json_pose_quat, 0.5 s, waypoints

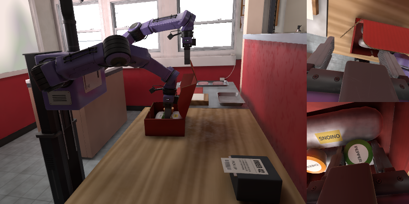R 492 21 881, -9 0 -100, 1 -100 0, 55. L 588 195 1138, 0 0 -100, 1 -100 0, 94. Base. Camera 603 -975 1264, -17 94 -29, 99 16 -6
{"right": {"position": [0.492, 0.021, 0.881], "rotation": [0.000, -0.999, -0.005, 0.046], "gripper": 0.055}, "left": {"position": [0.588, 0.195, 1.138], "rotation": [0.000, 1.000, 0.006, -0.001], "gripper": 0.094}, "base": [0.000, 0.000, 0.000]}

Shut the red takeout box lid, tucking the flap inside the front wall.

{"right": {"position": [0.490, 0.025, 0.894], "rotation": [-0.003, -0.995, -0.005, -0.099], "gripper": 0.052}, "left": {"position": [0.588, 0.195, 1.137], "rotation": [0.002, 1.000, 0.006, 0.000]}, "base": [0.001, 0.000, 0.000]}
